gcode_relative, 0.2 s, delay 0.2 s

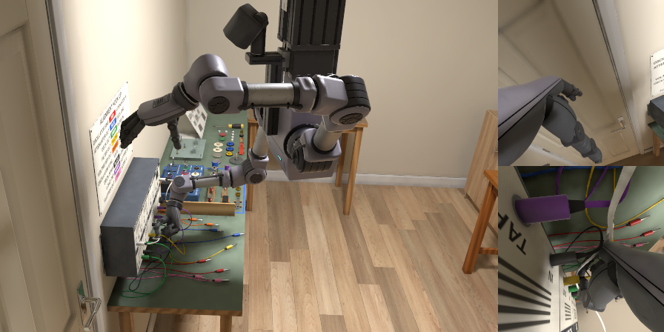R 486 -204 939, 75 65 -7, -37 34 -87, 0, tips 13 43 105, 22 56 111, 5 45 62, -12 43 56, -28 41 51. L 500 368 1619, 13 -18 -98, -98 15 -16, 96, tips 15 12 123, 26 -105 124, 5 -106 125, -16 -106 122, -40 -102 103. Base. Camera 542 1415 2103, -23 -86 -47, -97 23 4

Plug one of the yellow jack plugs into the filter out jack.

T1 G91 G1 X-10.8 Y0.2 Z-5.3 A0.3 B0.8 C-0.1 S0.0
